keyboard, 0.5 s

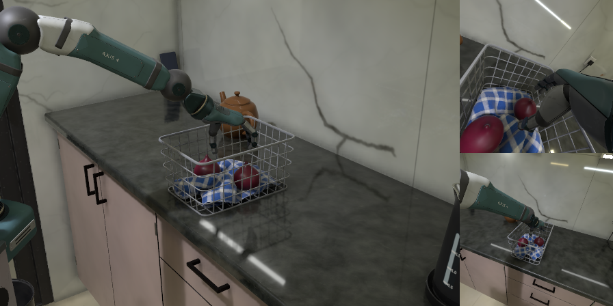R -3 547 1335, 10 97 21, 99 -12 9, 77, tips 15 1 125, 21 93 126, 4 93 126. Camera 674, -1 39 92, 100 2 0

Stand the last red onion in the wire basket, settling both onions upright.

> d20 f3 s11 l3 x1
